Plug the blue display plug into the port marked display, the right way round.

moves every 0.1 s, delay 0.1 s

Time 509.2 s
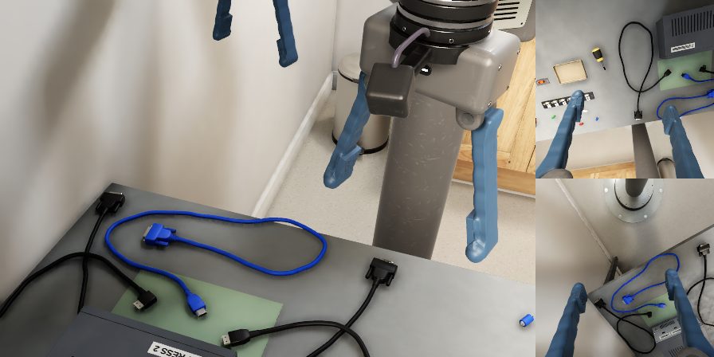C539 R495605451500600500576500435124e480531533 L530589338500600500424500565124e503548413

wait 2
L501500499499498500500
L502501497498495499500e499507499
L503501495497491498500e499513498
L504501493495486497500e498519497
L504501491494482497500e498523497
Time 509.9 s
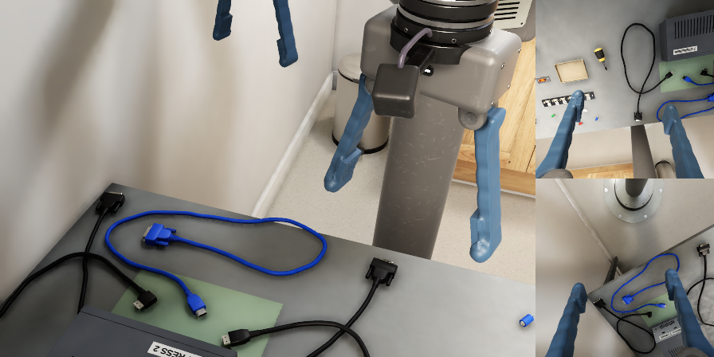C539 R495605451500600500576500435124e480531533 L531589337501600498420503560124e503551413

L505501489492479497500e499529496
L505501487490476497500e500534495
L505500486488473497500e501539496
L503500485485471498500e502543496
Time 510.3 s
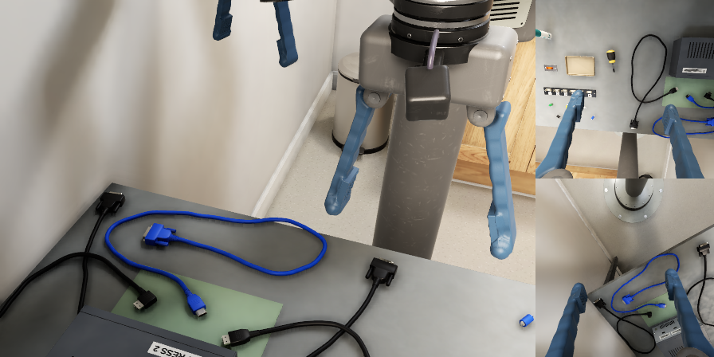C539 R495605451500600500576500435124e480531533 L532589333507599489408511538124e503562412

L502500486483470498500e504547496
L499500486482470499500e507551496
L496499487480470500500e510554496
L492500489479471502500e513555497
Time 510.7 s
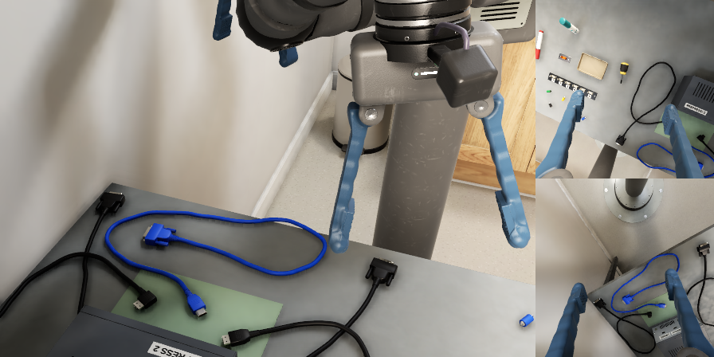C539 R495605451500600500576500435124e480531533 L533589329514596476402516506124e504574411

L489502491478472503500e516557498
L485504494477474504500e519557499
L481507497477476505500e523557500
L477510500478479507500e526555501
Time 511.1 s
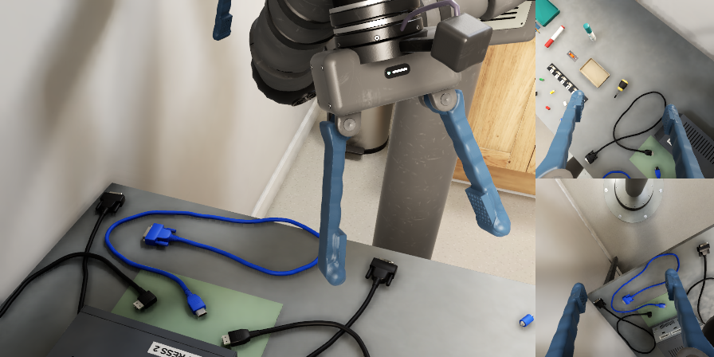C539 R495605451500600500576500435124e480531533 L530589326523588459405511470124e508592410

L474514504479482508500e528553501
L468520508480487508500e531552503
L456530514482494508500e534552507
L439546525487503507500e536551513
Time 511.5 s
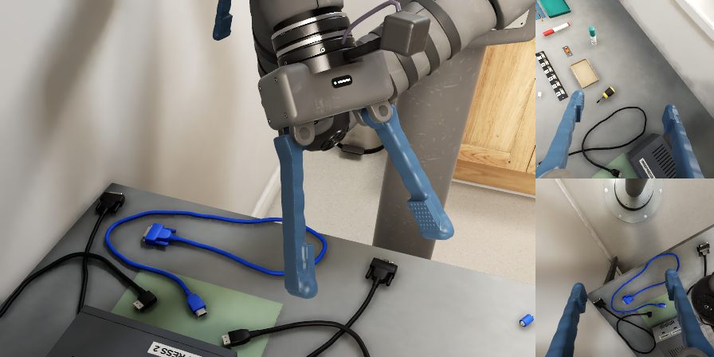C539 R495605451500600500576500435124e480531533 L521593327528577443414494449124e517610410

L421565539495514504500e536549520
L413582556503523500500e534544525
L417593569510527497500e532538527
L430595577514527496500e529533527
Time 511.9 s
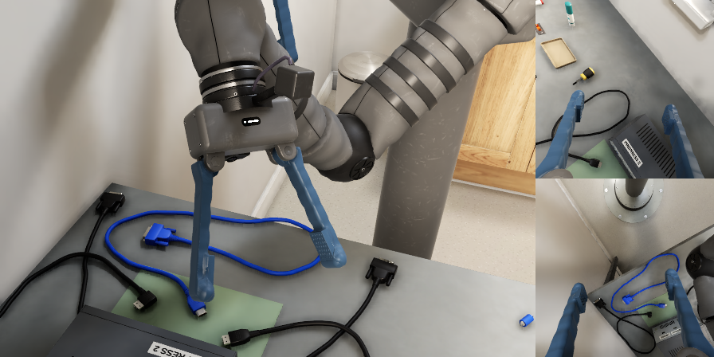C539 R495605451500600500576500435124e480531533 L498612338518572433410485459124e529627416

L447590578516524495500e526527525
L462580574515520495500e523522522
L476566564514516496500e519517518
L485551552512512496500e515512515
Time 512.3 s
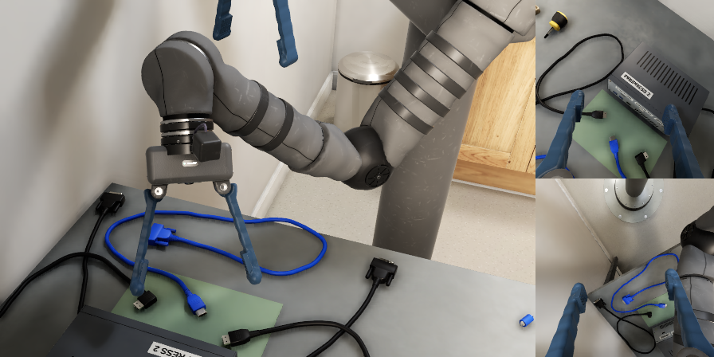C539 R495605451500600500576500435124e480531533 L478641362506581441401495484124e539637424

L492534536509508498500e509508510
L495519521
hold
hold
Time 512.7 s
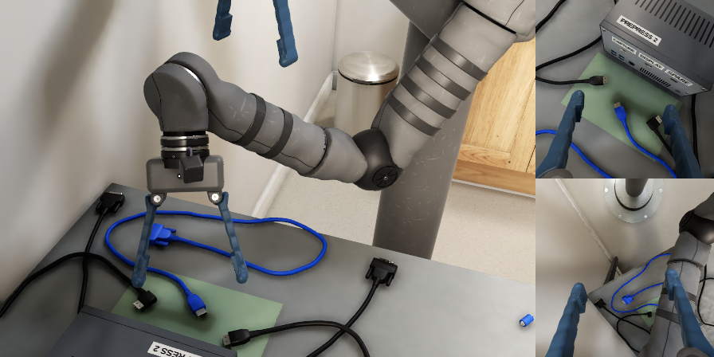C539 R495605451500600500576500435124e480531533 L474655376503586449400500494124e543641428

hold
L500500500
hold
R500500500500500500460 L500501500501499500460
R500500500500500500460 L500504501502496500460
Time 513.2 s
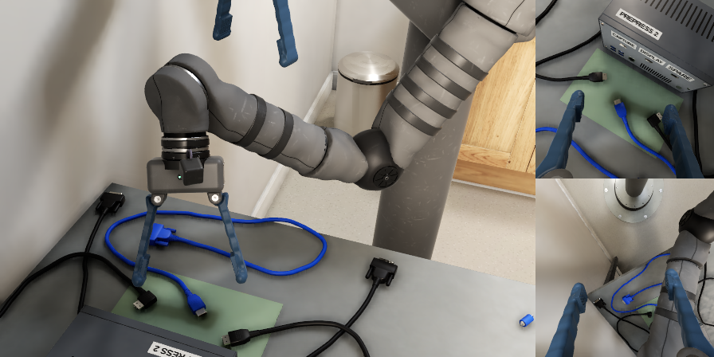C539 R495605451500600500576500435124e480531533 L474656377502587450400500495124e543641428

R500500500500500500460 L499507503505492501460
R500500500500500500460 L499511504508486502460e484492519
R500500500500500500460 L500514505510481503460e480489522
R500500500500500500460 L500516505511478504460
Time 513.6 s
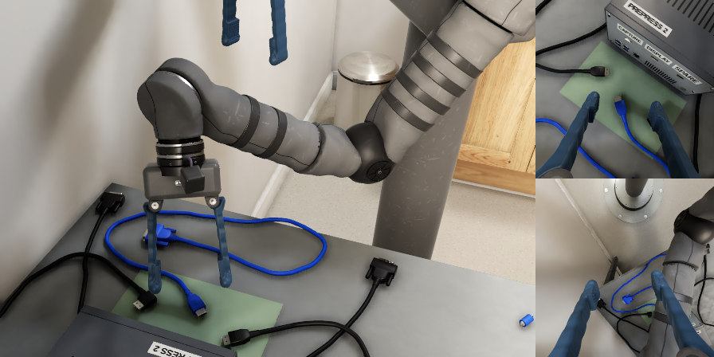C539 R495605451500600500576500435084e480531533 L474659378506590456401499484075e540639431

R500500500500500500460 L500517505512477504471
R500500500500500500460 L499517504512477504500
R500500500500500500460 L499517504511479503500
R500500500500500500474 L499515504508484503500
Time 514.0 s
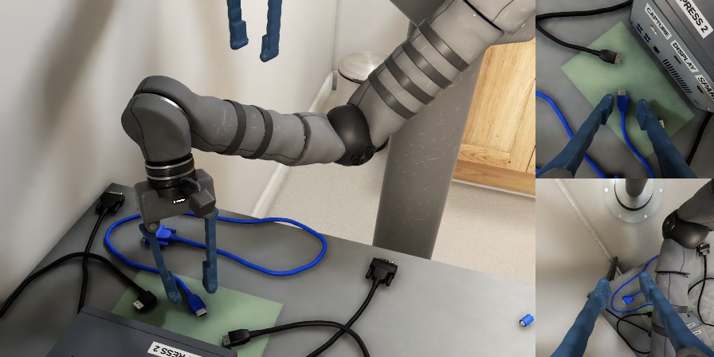C539 R495605451500600500576500435044e480531533 L474664379512595471409499459035e534635437

L500513503506489502500
L500512502503494501500
L500511501
L500508500
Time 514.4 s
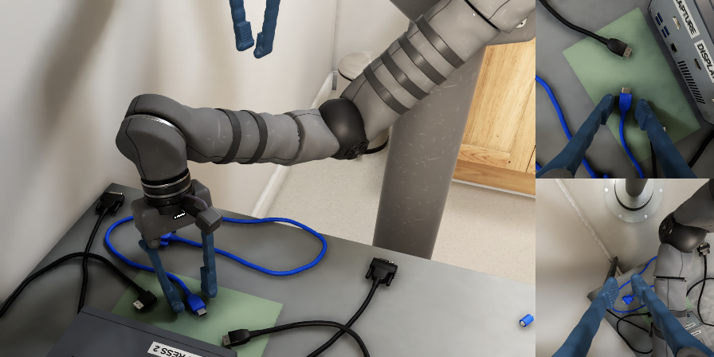C539 R495605451500600500576500435021e480531533 L474669380513597479415500447035e531633438

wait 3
L500502500
L500502500500500500490
L500502500500500500490
L500502500500500500490
hold
hold
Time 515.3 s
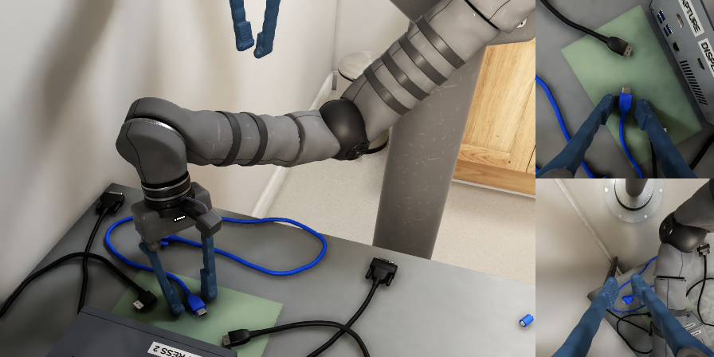C539 R495605451500600500576500435021e480531533 L474669380513597479415500447035e531633438

L501501499500500500474
hold
hold
L500499500
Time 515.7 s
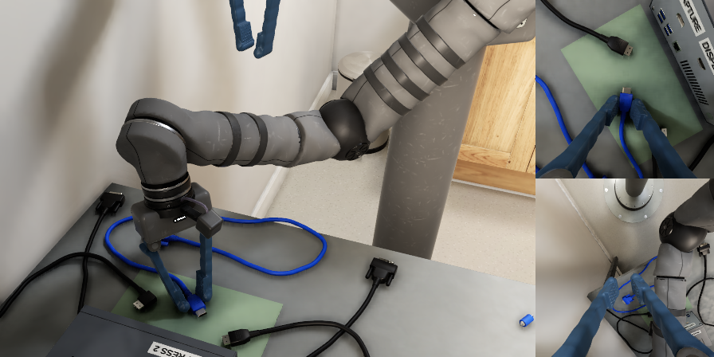C539 R495605451500600500576500435021e480531533 L474670380513597480415500447018e531633438

L501492500
L501484501499502500500
L502481501499508499500e499499503
L502483501497515498500
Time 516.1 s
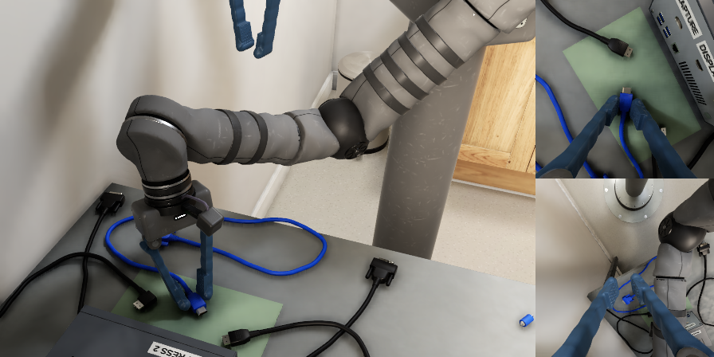C539 R495605451500600500576500435021e480531533 L474668380513597479415500447018e530633439

L503485500496522498500
R499500499500499500500 L503486501495527498500
R496500496498494499500 L504486502495530498500
R493501492496487497500 L504486502494532498500
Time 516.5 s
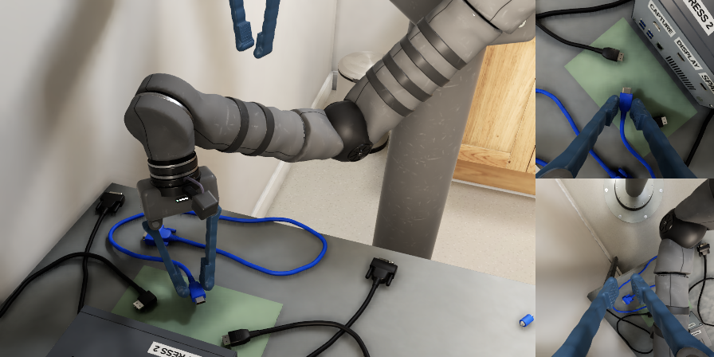C539 R495605451500600500576500435021e480531533 L475662381509596473406499467018e533635439

R489502487494478496500 L504487502494532499500
R486503482491470496500 L504487502494532499500
R486505479489465496500 L505488503495532500500
R486507477486461496500 L505489503495532501500
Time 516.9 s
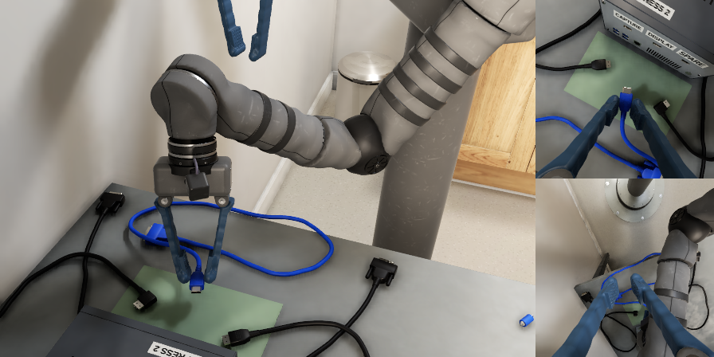C539 R492605447504600495588494453021e478539534 L476658381499593464400500503018e541640436

R488508477485460497500 L505489504495532501500
R489509476483459498500 L505490504495532502500
R491510477482459500500 L505490504495532502500
R492511477481460501500 L506490504495532503500e536510468
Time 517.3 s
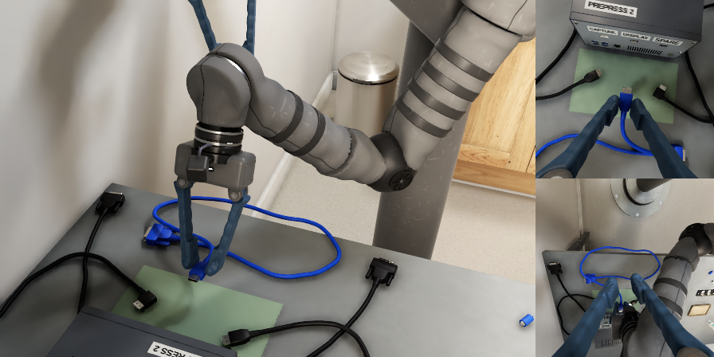C539 R488608438516597481599485504021e475559533 L478653383481591462410500544018e554646429

R494511478480461503500 L506490505495532503500e538507463
R495511478479461504500 L506491505496532504500e541504458
R496512478478462505500 L506491505497532504500e543499451
R496512478477462506500 L506491506497533505500
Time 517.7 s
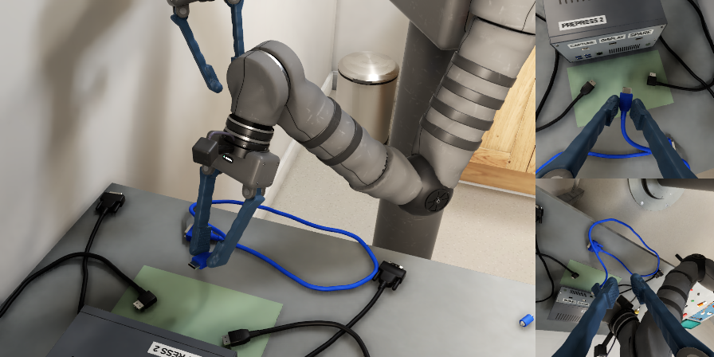C539 R486611432524592470589491545021e475571532 L480650384467588465428501570018e563648419

R497513478477463507500 L506491506498533505500
R498513479476464509500 L507491507498533506500
R500514479474465510500 L507491506499532506500
R500514479473466511500 L507491507499532506500
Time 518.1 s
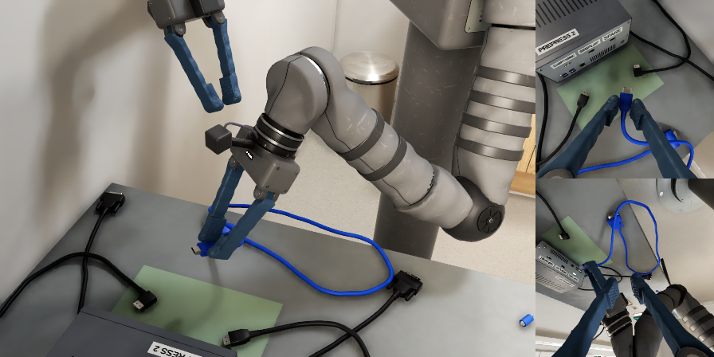C539 R485615425533585459561513578021e479585529 L482648386451584477459501591018e578646404

R501514479472467512500 L507491507499532506500
R501514479472468513500 L508491507500532506500e529491482
R502515478471469514500 L509491508500532506500e525492485
R502516478470471515500 L510492508501533506500e521492487
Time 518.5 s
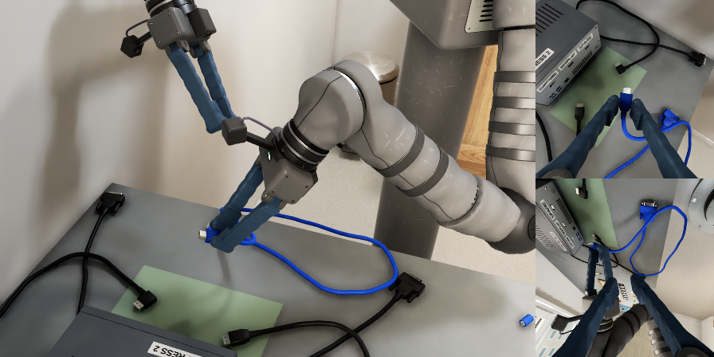C539 R485620418542575449525545586021e485598525 L484645388441580496494500600018e589643395

R504517478470472516500 L510492508501533506500
R505517479470474516500 L510492508502532506500
R506516480472477515500 L511491508503532506500
R506515482476481513500 L512491509503532506500e505487482
